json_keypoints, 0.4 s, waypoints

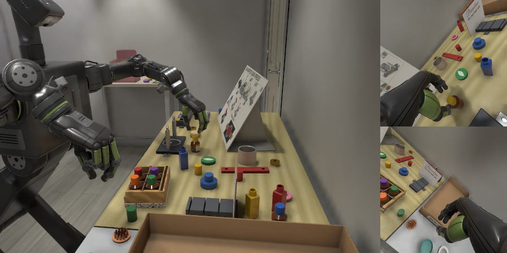R 379 -267 1024, 0 0 -100, 97 25 0, 12, tips 15 33 125, 23 60 125, 6 60 126, -10 40 66, -21 39 60. L 426 313 920, 0 2 -100, -97 23 0, 36, tips 15 -22 124, 24 -73 126, 6 -73 125, -10 -40 66, -22 -39 59. Base. Camera 711 -730 1306, -26 91 -33, 96 27 -3
{"right": {"points": [380.1, -267.5, 1143.9, 363.9, -271.1, 1024.0, 395.0, -263.1, 1023.9], "thumb": [15.1, 33.2, 124.5], "index": [23.4, 60.2, 125.2], "middle": [5.8, 60.4, 125.6], "ring": [-9.7, 40.4, 66.1], "little": [-21.4, 39.1, 59.8]}, "left": {"points": [425.2, 311.4, 1040.3, 398.5, 319.6, 920.3, 452.9, 306.9, 920.3], "thumb": [14.5, -21.8, 124.3], "index": [24.2, -72.6, 125.7], "middle": [6.0, -72.7, 125.0], "ring": [-9.7, -40.1, 66.2], "little": [-21.5, -38.8, 59.5]}, "base": [0.0, 0.0, 0.000]}

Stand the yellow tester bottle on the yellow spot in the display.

{"right": {"points": [379.5, -267.4, 1144.0, 363.5, -271.0, 1024.0, 395.4, -262.8, 1024.0], "thumb": [15.1, 32.6, 124.4], "index": [23.5, 61.0, 125.4], "middle": [5.7, 60.9, 126.0], "ring": [-9.7, 40.4, 65.4], "little": [-21.4, 39.5, 59.1]}, "left": {"points": [425.8, 316.1, 1027.8, 399.1, 324.6, 907.9, 453.5, 312.1, 907.8], "thumb": [14.7, -21.6, 124.3], "index": [24.2, -72.7, 125.6], "middle": [6.0, -72.8, 125.0], "ring": [-9.8, -40.1, 65.9], "little": [-21.3, -38.7, 59.5]}, "base": [0.2, 0.5, 0.000]}
